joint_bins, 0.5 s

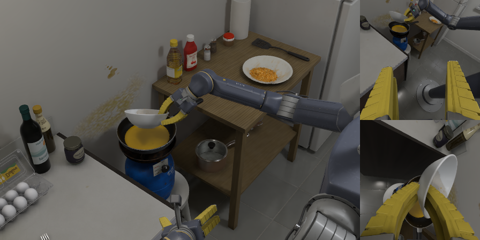R joints 50 31 -37 74 -131 72 -89, 802 -227 93, 51 53 -67, 85 -20 49, 2. L joints 16 47 18 143 -112 107 -23, 380 248 286, 32 -78 -54, -79 -54 30, 110. Camera -25 911 1298, 41 -64 -65, -85 -53 -1

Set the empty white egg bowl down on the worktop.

121 131 110 165 100 116 109 0 128 128 128 128 128 128 128 255
